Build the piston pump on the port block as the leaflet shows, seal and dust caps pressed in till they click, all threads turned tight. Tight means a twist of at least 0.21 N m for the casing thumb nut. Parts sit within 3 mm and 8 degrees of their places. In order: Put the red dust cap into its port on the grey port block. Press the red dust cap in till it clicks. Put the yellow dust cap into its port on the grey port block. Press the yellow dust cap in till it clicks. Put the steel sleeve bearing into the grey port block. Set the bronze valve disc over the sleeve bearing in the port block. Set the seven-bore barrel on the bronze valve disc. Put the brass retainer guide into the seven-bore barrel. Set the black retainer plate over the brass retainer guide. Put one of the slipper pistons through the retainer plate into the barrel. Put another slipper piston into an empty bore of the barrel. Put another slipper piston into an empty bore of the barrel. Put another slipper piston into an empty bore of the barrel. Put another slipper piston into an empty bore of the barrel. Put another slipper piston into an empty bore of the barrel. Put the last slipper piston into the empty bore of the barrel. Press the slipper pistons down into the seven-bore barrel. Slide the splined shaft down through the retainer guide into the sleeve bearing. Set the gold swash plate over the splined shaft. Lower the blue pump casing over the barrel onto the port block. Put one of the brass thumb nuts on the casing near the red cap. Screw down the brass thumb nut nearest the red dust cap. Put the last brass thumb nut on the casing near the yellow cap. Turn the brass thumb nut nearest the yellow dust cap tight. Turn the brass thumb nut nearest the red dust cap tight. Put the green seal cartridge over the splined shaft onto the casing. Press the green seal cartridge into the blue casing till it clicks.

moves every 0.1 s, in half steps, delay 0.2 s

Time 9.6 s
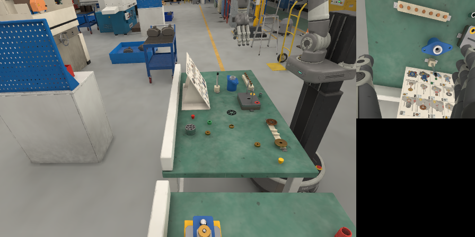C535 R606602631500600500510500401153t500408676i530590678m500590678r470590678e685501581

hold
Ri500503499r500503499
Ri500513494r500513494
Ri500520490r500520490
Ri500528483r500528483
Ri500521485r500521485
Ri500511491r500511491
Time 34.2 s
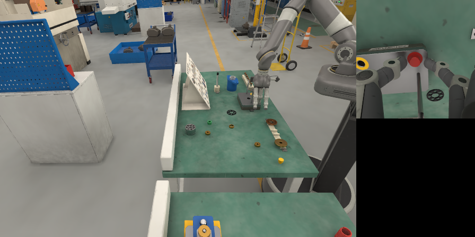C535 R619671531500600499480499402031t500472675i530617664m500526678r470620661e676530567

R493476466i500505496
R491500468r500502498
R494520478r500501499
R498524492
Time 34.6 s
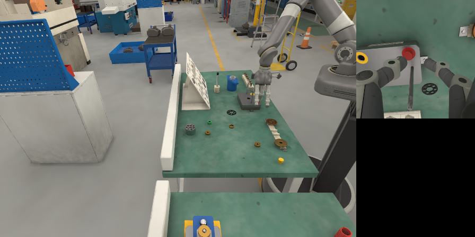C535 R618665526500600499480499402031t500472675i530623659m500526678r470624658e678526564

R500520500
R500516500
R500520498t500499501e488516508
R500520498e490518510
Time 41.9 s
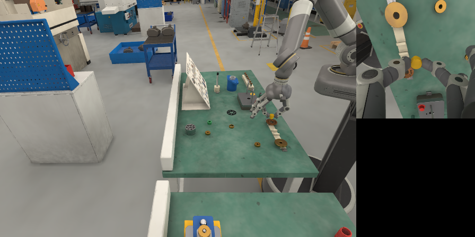C535 R612653464500600500404500529016t500481675i530597675m500520678r470597675e657520522

R508470602502548500500
R508472602500548500500
R510472602500548498500e560476519
R508476604500546498500e554482515
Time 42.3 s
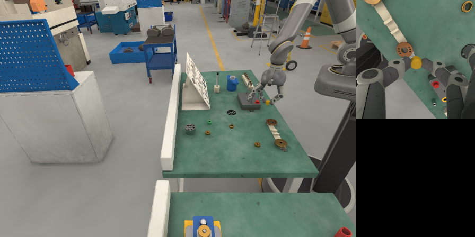C535 R614646487499600500421500562016t500481675i530594676m500520678r470594676e673511528

R508480606502546498500e548484509
R510484606502544500500
R510488606502542500500
R508494606500540500500
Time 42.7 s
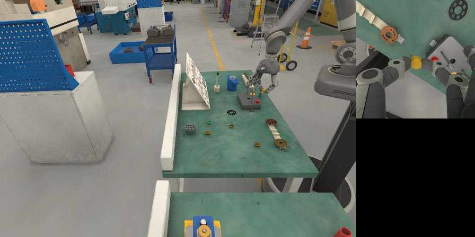C535 R616640510500600499448500585016t500481675i530594676m500520678r470594676e685506532

R508500608500536498500
R508510606502532498500
R510520604502528500500
R508536598502522500500e495520550
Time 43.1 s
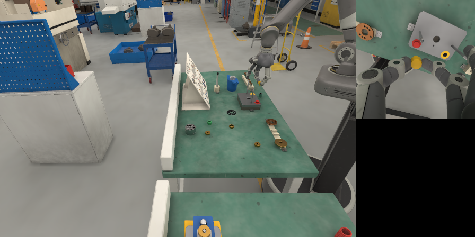C535 R618640533500600499475501597016t500481675i530594676m500520678r470594676e692505534

R508552590502512500500
R505572574
R503586554
R503586532
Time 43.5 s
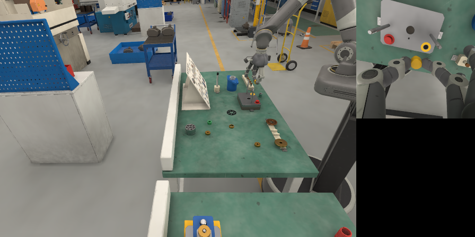C535 R619649554500600499489501599016t500481675i530594676m500520678r470594676e690510545

R502574514
R500548502
R500520498
hold
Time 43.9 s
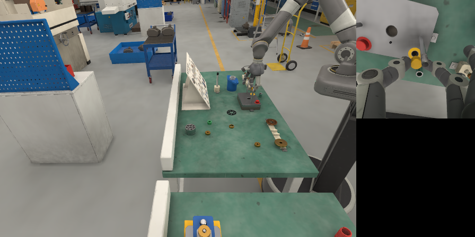C535 R620667560501600499488501599016t500481675i530594676m500520678r470594676e681519556

hold
hold
R500510496
R500520494
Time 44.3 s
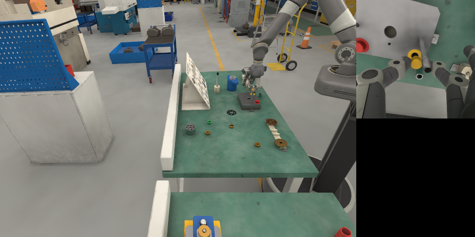C535 R620668560500600500488500599016t500481675i530594676m500520678r470594676e680520556

R500522496
R500518500
hold
hold
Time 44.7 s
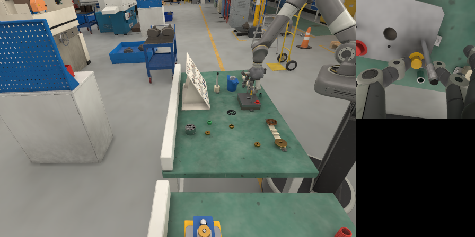C535 R620671560500600500488500599016t500481675i530594676m500519678r470594676e677521557

R498504498
hold
Rt500509497m500484494
Rt500503499m500494498
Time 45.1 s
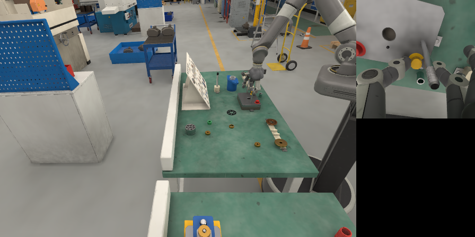C535 R620672560500600500488500599016t500481675i530594676m500519678r470594676e677522557

R500496498t500499500m500501500
R500478500498502500500t500498500m500502500
R500462506498506500500t500497500m500502500e528484499
R502464522500518500500t500496500m500503500e528484499
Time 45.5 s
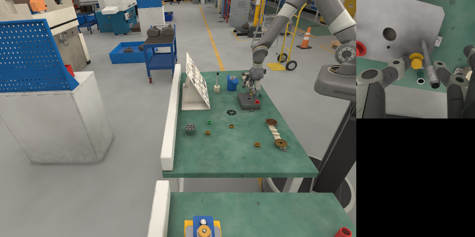C535 R620671560500600500488500599019t500479676i530594676m500522678r470594676e677522557

R505478536500528500500t500493500i500514493m500505500r500514493
R503500536500526500500i500517491m500503500r500520489
R502520526500518500500i500521488m500502500
R502526510500510500500i500515490r500514490
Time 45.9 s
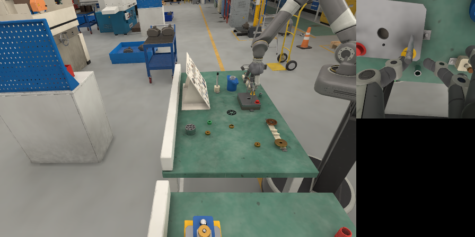C535 R620665565500600500503500600028t500474676i530601673m500525678r470602673e682519556

R500520502i500512491r500511492
R500516500i500508493r500509493
R500516500r500506495
R500510500
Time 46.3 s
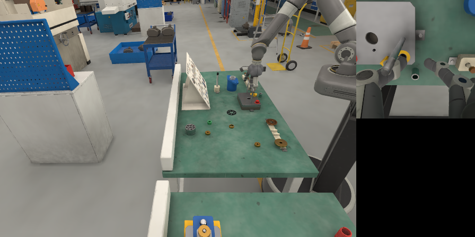C535 R621670567500600499510501600032t500472676i530620661m500526678r470620661e680521558

Ri500502499
hold
R500500500
hold
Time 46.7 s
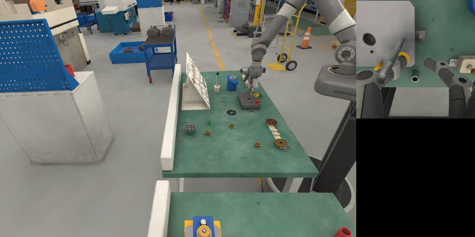C535 R621672567500600500510500600032t500472676i530625657m500526678r470624657e678523559

hold
R500504500
R500506500
R500506500
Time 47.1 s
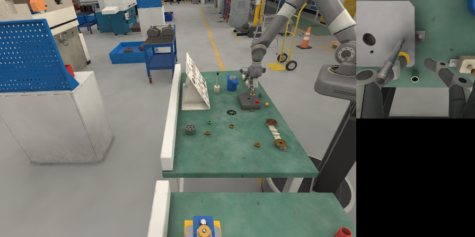C535 R621672567500600500510500600032t500472676i530625657m500526678r470624657e678523559

hold
hold
hold
hold
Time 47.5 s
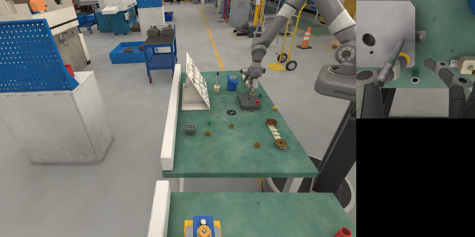C535 R621673567500600499509501600031t500472676i530625657m500526678r470624657e678523559

R500506500t500499501
R500510500
hold
R500510502t500498501
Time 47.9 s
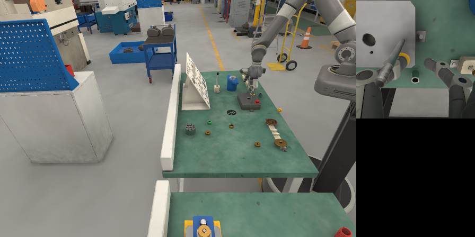C535 R621673567500600499509501600031t500472675i530625657m500526678r470624657e678523560

hold
hold
Rt500498501
hold
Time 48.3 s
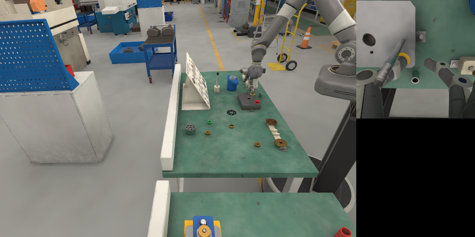C535 R621673567499600499509501600031t500472675i530625657m500526678r470624657e678523560

R500514500
R500518500t500497501
Rt500497502
hold
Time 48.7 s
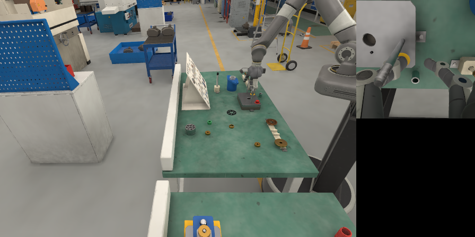C535 R621673567499600498509502600031t500472675i530625657m500526678r470624657e678523560

hold
Rt500496503
hold
hold
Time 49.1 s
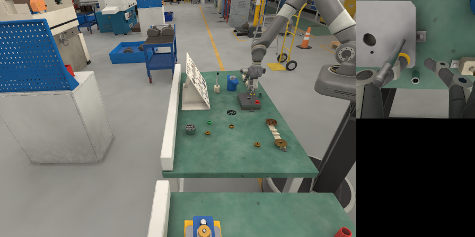C535 R621673567499600498509502600031t500472675i530625657m500526678r470624657e678524561

Rt500495503
hold
hold
hold
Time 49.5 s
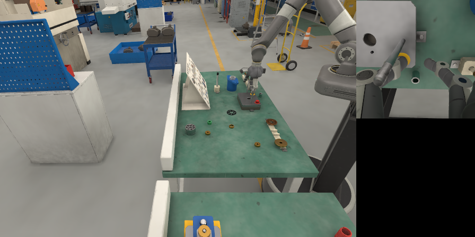C535 R621673567499600498509502600031t500472676i530625657m500526678r470624657e678524561

Rt500494502
hold
hold
hold
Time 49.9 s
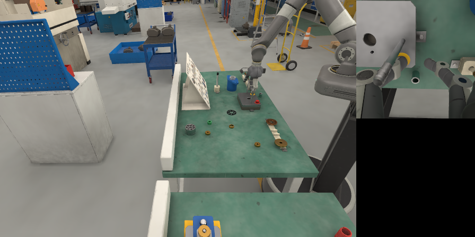C535 R621673567499600498509502600031t500472676i530625657m500526678r470624657e679524561

Rt500494502
hold
hold
hold
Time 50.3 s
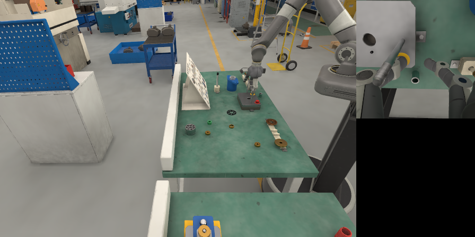C535 R621673567499600498509502600032t500472676i530625657m500526678r470624657e679524561

hold
Rt500494503
hold
hold
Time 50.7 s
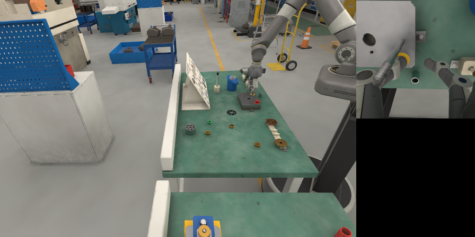C535 R621673567499600498509502600032t500472675i530625657m500526678r470624657e678524561

Rt500493503
hold
hold
hold
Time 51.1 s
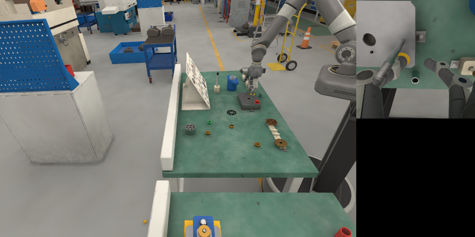C535 R621673567499600498509502600032t500472676i530625657m500526678r470624657e679524561

hold
hold
hold
hold
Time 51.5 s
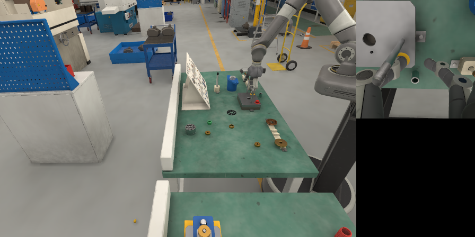C535 R621673567499600498509502600032t500472676i530625657m500526678r470624657e679524561

hold
hold
hold
Rt500493502
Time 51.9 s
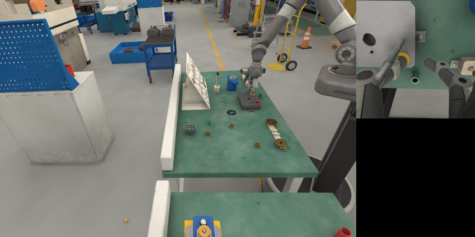C535 R621673567499600498509502600032t500472676i530625657m500526678r470624657e679524561

hold
hold
hold
hold
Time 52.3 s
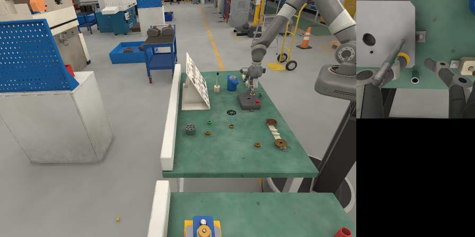C535 R621673567499600498509502600032t500471676i530625657m500526678r470624657e679524561

hold
hold
hold
hold
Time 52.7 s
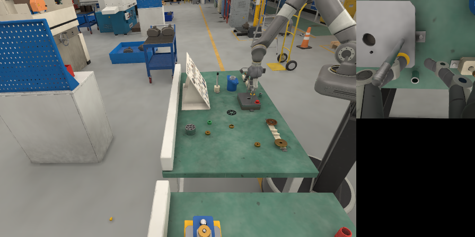C535 R621673567499600498509502600032t500471676i530625657m500526678r470624657e678524561

hold
hold
hold
hold
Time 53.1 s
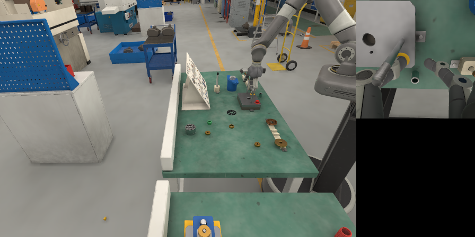C535 R621673567499600498509502600032t500471676i530625657m500526678r470624657e678524561

Rt500494503
hold
hold
hold
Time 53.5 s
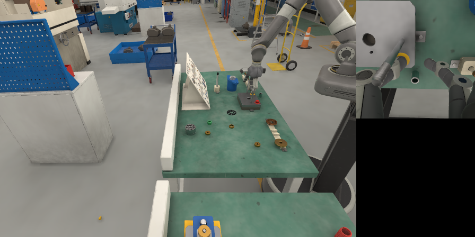C535 R621673567499600498509502600032t500471676i530625657m500526678r470624657e678524561

hold
hold
hold
hold
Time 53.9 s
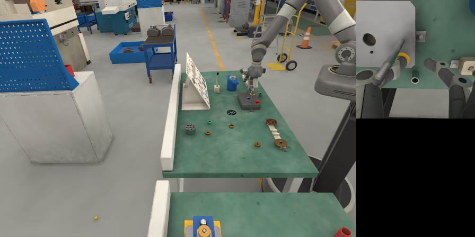C535 R621673567499600498509502600032t500472676i530625657m500526678r470624657e679524561

hold
Rt500494502
hold
hold
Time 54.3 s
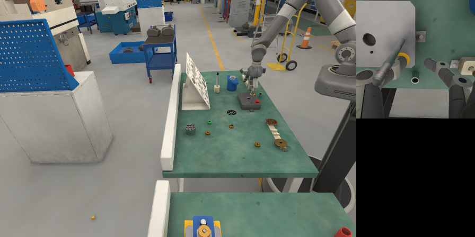C535 R621673567499600498509502600032t500472676i530625657m500526678r470624657e679524561

hold
hold
hold
hold
